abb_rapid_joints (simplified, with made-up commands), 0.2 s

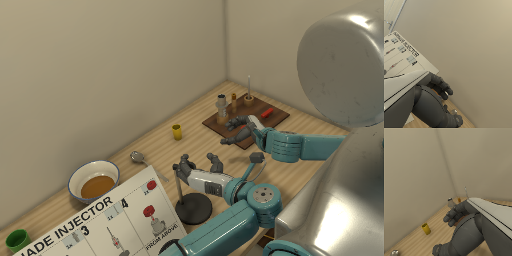R joints 16 33 -44 125 -28 -81 137, 489 -189 182, 78 37 -50, 43 -90 0, 50, tips 15 14 125, 24 79 126, 7 79 125. L joints 53 14 -95 120 146 109 -14, 434 -15 249, 80 -56 -24, -58 -82 -3, 44, tips 15 -17 124, 24 -76 126, 6 -76 125. Torso joints 402. Base. Camera -16 375 857, 58 -49 -65, -71 -70 -10
T_ROB_R: MoveAbsJ [15.7,32.8,-44.1,125.2,-28.1,-80.7,137.4], v10, fine, tool0;
T_ROB_R: g_MoveTo 50.0;
T_ROB_R: Set_thumb [14.7,14.1,124.5];
T_ROB_R: Set_index [23.9,78.9,125.8];
T_ROB_R: Set_middle [6.8,79.2,125.1];
T_ROB_L: MoveAbsJ [52.7,13.8,-95.1,119.6,146.4,108.6,-13.8], v10, fine, tool0;
T_ROB_L: g_MoveTo 43.8;
T_ROB_L: Set_thumb [15.2,-17.3,124.4];
T_ROB_L: Set_index [23.9,-76.1,125.7];
T_ROB_L: Set_middle [6.1,-75.9,125.3];
Set_torso [402.4];
Set_base [0.0,0.0,0.0];

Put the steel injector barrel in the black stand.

T_ROB_R: MoveAbsJ [19.1,36.9,-38.7,122.6,-18.8,-81.0,134.4], v300, fine, tool0;
T_ROB_R: g_MoveTo 49.9;
T_ROB_R: Set_thumb [14.8,14.4,124.5];
T_ROB_R: Set_index [23.9,78.6,125.8];
T_ROB_R: Set_middle [6.7,78.9,125.1];
T_ROB_L: MoveAbsJ [39.3,6.7,-90.6,108.1,135.7,112.7,-15.0], v300, fine, tool0;
T_ROB_L: g_MoveTo 43.7;
T_ROB_L: Set_thumb [15.3,-17.4,124.4];
T_ROB_L: Set_index [23.9,-75.7,125.7];
T_ROB_L: Set_middle [6.4,-76.7,125.4];
Set_base [0.0,0.2,0.0];
